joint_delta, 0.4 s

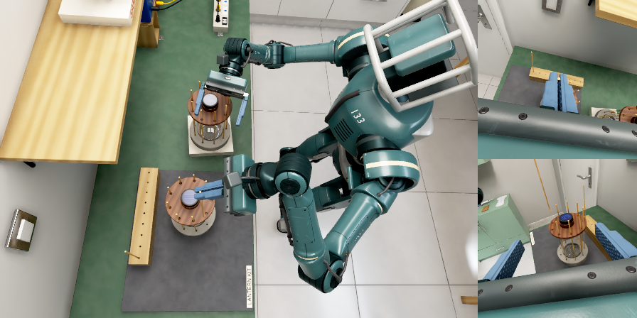R joints 60 13 -34 96 -98 65 -20, 511 72 1206, 20 94 -28, 98 -20 0, 110. L joints 92 53 -39 101 -119 102 33, 532 337 1334, 80 4 -60, 5 -100 0, 3. Torso joints 426. Base. Camera 499 523 1972, -6 -39 -92, -100 -4 9

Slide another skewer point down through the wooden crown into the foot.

R500501500500500500500500 L468505498554498495543497 B500500500
